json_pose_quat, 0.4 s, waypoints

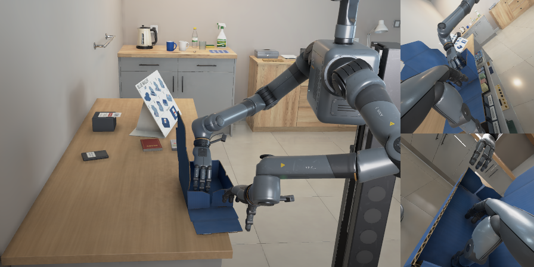R 498 25 818, 6 2 -100, -14 99 2, 80, tips 17 -3 123, 28 93 125, 6 94 124, -17 94 121. L 355 292 857, 18 -24 -95, -39 87 -29, 96, tips 17 13 122, 29 -106 123, 6 -107 124, -18 -107 121. Base. Camera 384 1426 1519, 9 -94 -34, -99 -10 3
{"right": {"position": [0.498, 0.025, 0.818], "rotation": [0.030, -0.068, 0.997, 0.010], "gripper": 0.080, "thumb": [0.017, -0.003, 0.123], "index": [0.028, 0.093, 0.125], "middle": [0.006, 0.094, 0.124], "ring": [-0.017, 0.094, 0.121]}, "left": {"position": [0.355, 0.292, 0.857], "rotation": [0.063, -0.209, 0.966, -0.138], "gripper": 0.096, "thumb": [0.017, 0.013, 0.122], "index": [0.029, -0.106, 0.123], "middle": [0.006, -0.107, 0.124], "ring": [-0.018, -0.107, 0.121]}, "base": [0.000, 0.000, 0.000]}

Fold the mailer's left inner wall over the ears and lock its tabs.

{"right": {"position": [0.498, 0.023, 0.803], "rotation": [0.029, -0.067, 0.997, 0.008], "gripper": 0.076, "thumb": [0.017, 0.001, 0.123], "ring": [-0.016, 0.094, 0.122]}, "left": {"position": [0.349, 0.296, 0.855], "rotation": [0.073, -0.196, 0.963, -0.172], "thumb": [0.017, 0.013, 0.121], "index": [0.029, -0.107, 0.123]}}
